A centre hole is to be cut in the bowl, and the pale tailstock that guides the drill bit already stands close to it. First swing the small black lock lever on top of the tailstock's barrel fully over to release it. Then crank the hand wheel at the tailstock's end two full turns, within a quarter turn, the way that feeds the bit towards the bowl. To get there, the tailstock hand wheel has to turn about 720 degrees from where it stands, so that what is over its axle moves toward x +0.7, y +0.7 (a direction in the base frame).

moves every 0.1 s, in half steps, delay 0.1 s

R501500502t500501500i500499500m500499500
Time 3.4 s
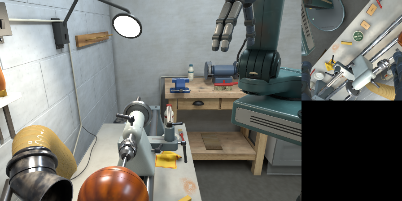C519 R542507364500600500425500433106t500437622i510562623m490562623e576470407

R494504507500506502500t500509500i500491500m500491500
R485510513499514504500t500512500i500488500m500488500
R475518519501522504500t500511500i500489500m500489500
R464524522501528506500t500509499i500490499m500490499
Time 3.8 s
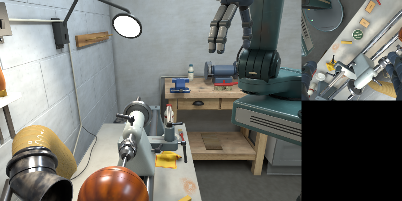C519 R538510365498600501419499441090t500447623i510551624m490551624e576470408

R457528525500532508500t500507499i500490499m500490499
R457530527500534508500t500506500i500489500m500489500
R457528527502534509500t500506500i500488500m500488500
R457528527502536509500t500506500i500488500m500488500
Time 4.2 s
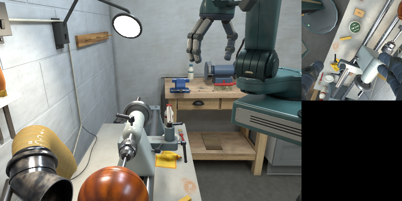C519 R528516371493600503407494463070t500455622i510540623m490540623e574470409

R457528525500536508500t500507500i500488500m500488500
R457528525500534510500t500508500i500488500m500488500
R457528527502534511500t500509500i500495500m500495500
R457528527502534509500t500509500i500495500m500495500
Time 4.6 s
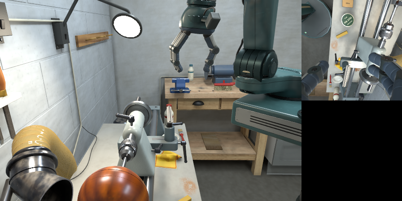C519 R518523376487599506401488489049t500463622i510527623m490527623e572470408

R455528524500536508500t500509500
R455528524500536508500t500503499i500496499m500496499
R457528525502534509500t500515497i500486497m500486497
R457528525502534511500t500503500i500498500m500498500
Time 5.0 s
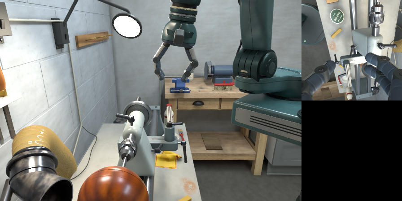C519 R508529381484598511403483515036t500472622i510522622m490522622e566471406

R457530527502534511500t500515497i500490498m500490498
R457530527502534509500t500498501i500506501m500506501
R457530525500536508500
R458530523500536510500
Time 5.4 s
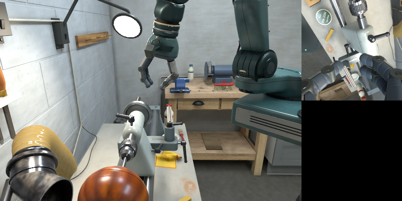C519 R498536386482597516412476540028t500478621i510520622m490520622e560473404

R460530523502534511500i500504501m500504501
R459530525502534509500
R460532523500534508500
R458532523500534508500
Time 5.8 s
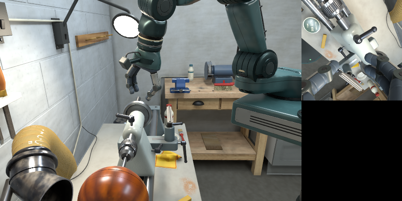C519 R488543391481596522427471561034t500475622i510524623m490524623e552476402

R462532522502532509500
R469528519502528509500
R476522515500524508500
R483518512501518506500
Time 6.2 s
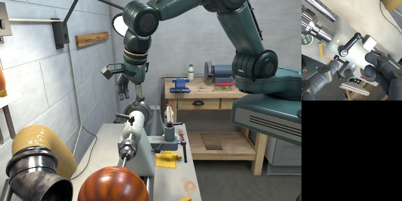C519 R480549395481594527444467576035t500475622i510524623m490524623e544481400

R490510508501510502500
hold
R502500500
R504500501500500502500
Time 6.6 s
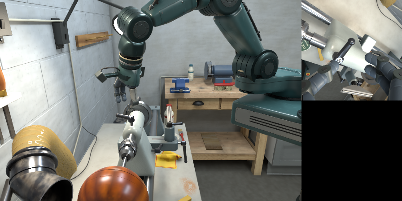C519 R479551396481594529448466578035t500475622i510524623m490524623e542482400

hold
R504498501
R504510499500502500500
R506530499498504500500
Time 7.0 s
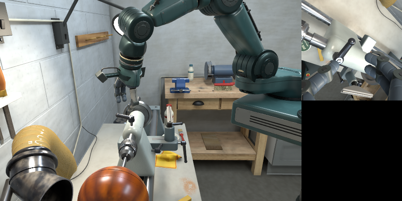C519 R479552396481594529448465578035t500475622i510524623m490524623e542482399

R506542499
R504542501
R504534501
R504520501
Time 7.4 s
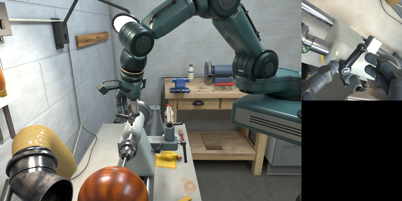C519 R479561396482594528449466579035t500475622i510524623m490524623e540484399

R504508501
R504502501
Ri500499500m500499500
Rt500504500i500495500m500495500
